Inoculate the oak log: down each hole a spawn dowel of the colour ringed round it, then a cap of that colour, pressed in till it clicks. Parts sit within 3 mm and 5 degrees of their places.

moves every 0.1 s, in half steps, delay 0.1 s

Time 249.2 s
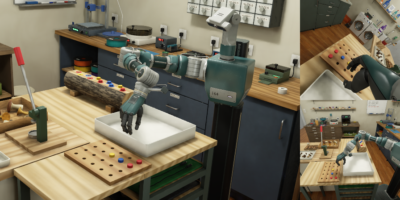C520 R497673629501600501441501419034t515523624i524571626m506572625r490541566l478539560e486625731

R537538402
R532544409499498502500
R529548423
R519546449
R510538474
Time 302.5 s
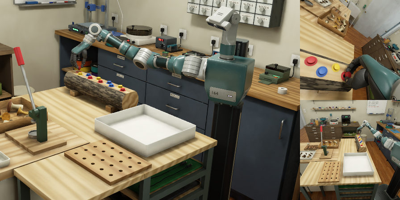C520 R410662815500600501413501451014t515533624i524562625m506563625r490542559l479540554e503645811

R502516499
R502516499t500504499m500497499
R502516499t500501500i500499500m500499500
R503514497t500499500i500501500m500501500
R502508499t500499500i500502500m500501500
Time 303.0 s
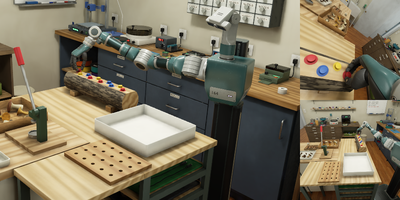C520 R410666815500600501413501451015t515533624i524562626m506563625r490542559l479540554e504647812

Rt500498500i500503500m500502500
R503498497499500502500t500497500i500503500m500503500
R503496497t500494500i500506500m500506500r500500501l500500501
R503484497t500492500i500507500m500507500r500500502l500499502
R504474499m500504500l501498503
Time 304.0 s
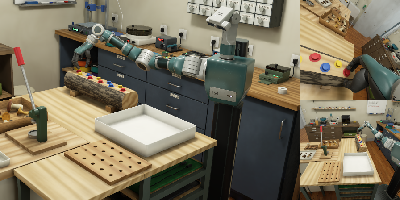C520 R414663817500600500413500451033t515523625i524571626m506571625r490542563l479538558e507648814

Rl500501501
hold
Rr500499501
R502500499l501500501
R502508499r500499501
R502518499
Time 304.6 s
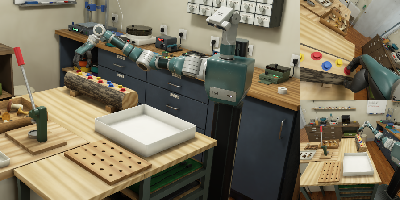C520 R415663818500600500413500451033t515523625i524571626m506571625r490541565l478539559e507648815

R504526501
R506532502
R507542504m501501500
R508550507m501502501
R508552509
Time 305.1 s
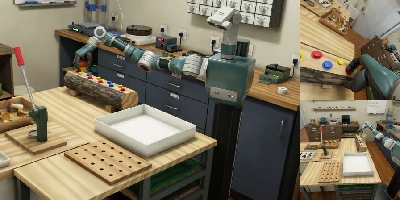C520 R415665817496600499413496451032t515523625i523571625m505570624r490540566l479539560e509651816

hold
Ri502501502m501503503
Rm502504503
R508546509m502505504
R506530508i503503503
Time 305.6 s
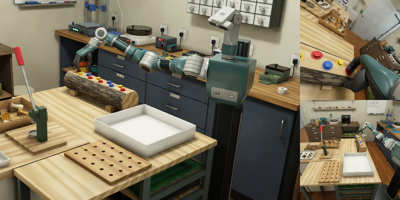C520 R415666817493600498413493451032t515523625i523570624m506569623r490540566l479539560e509652816

R503512505m501506504
R501490502m501506504
R502470501t500498500i502505502m500508503
R505446497t500492500i501511500m500514501
R513430498t500487500i499512499m499513498
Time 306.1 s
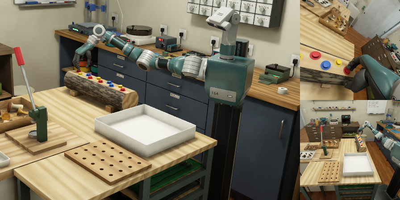C520 R415662818499600499413499451038t515522625i526574627m508576628r490540566l479539560e507648815

R526424503t500484500i498514498m499512498
R534426512i498509499m499506498e488472490
R539432517e488478490
R541442518e494478498
R535458516501500498500
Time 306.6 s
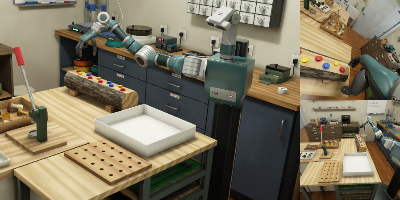C520 R422644821499600500413499451069t515505625i524589626m506589625r490540566l479539560e505642813

R528472512
R515488504
R506496500
hold
R503500497
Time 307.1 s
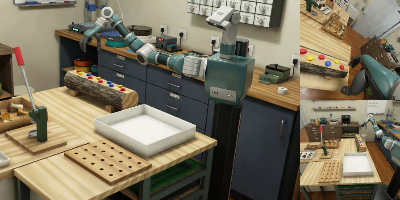C520 R426639824500600500413500451069t515505625i524589626m506589625r490540566l479539560e506639814

hold
hold
hold
hold
hold
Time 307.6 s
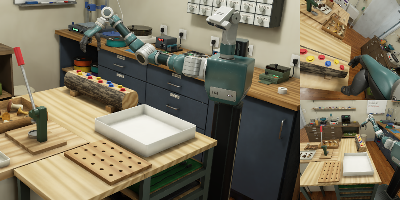C520 R426639824500600500413500451069t515505625i524589626m506589625r490540566l479539560e506639814

hold
hold
hold
hold
hold
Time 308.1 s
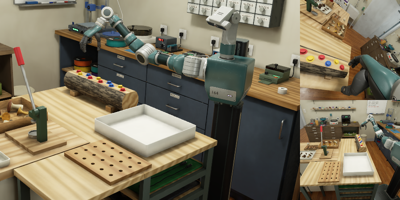C520 R426639824500600500413500451069t515505625i524589626m506589625r490540566l479539560e506639814

done
